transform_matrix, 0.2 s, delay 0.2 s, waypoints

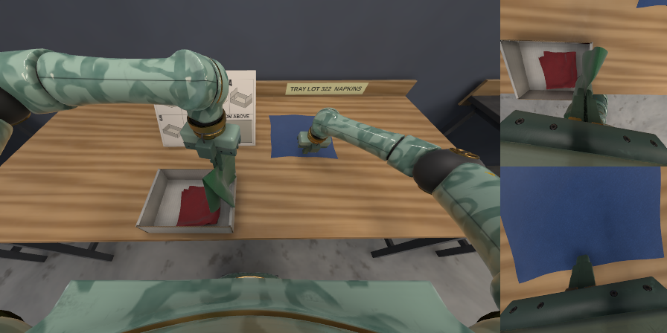R 613 -239 23, 26 1 -97, -1 -100 -1, 0. L 388 79 228, -1 0 -100, -20 -98 1, 3. Base. Head 0 54. Camera 137 0 570, 58 0 -81, 0 -100 0
right matrix: 0.965 -0.006 0.261 0.613 -0.009 -1.000 0.007 -0.239 0.261 -0.009 -0.965 0.023; gripper: 0.000
left matrix: 0.979 -0.202 -0.007 0.388 -0.202 -0.979 -0.004 0.079 -0.006 0.005 -1.000 0.228; gripper: 0.003
base: 0.000 0.000 0.000
head: 0.001 0.948

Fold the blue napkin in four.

right matrix: 0.965 -0.007 0.261 0.613 -0.009 -1.000 0.007 -0.239 0.261 -0.009 -0.965 0.016; gripper: 0.001
left matrix: 0.997 -0.072 -0.007 0.383 -0.072 -0.997 0.004 0.112 -0.007 -0.004 -1.000 0.197; gripper: 0.004
